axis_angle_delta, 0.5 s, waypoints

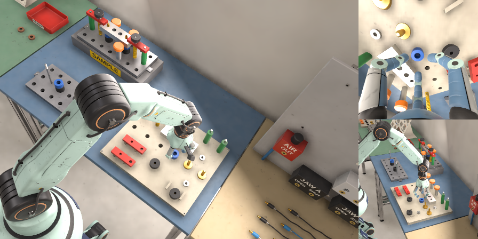R 436 -220 61, 0 0 -100, -50 86 0, 47, tips 0 -32 147, 27 15 146, -28 16 147. Base. Camera -61 -377 1149, 48 18 -86, 57 -81 16

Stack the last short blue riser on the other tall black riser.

position: 0.0 -0.3 -4.3; rotation: -0.83 -0.52 0.20 0.1; gripper: 4.7; index: 0.0 0.1 0.0; middle: 0.0 0.0 0.0
base: 0.0 0.0 0.0
